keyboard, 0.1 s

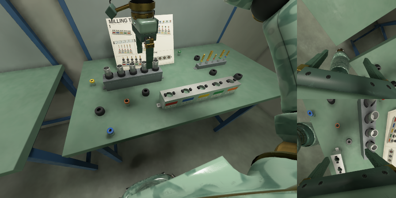R -17 193 361, 0 100 -1, -32 1 95, 110. L -470 242 90, 0 100 0, 50 0 87, 110. Base. Camera 422, 0 78 63, 100 0 0

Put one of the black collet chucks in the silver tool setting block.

B 10 -3 -0.5
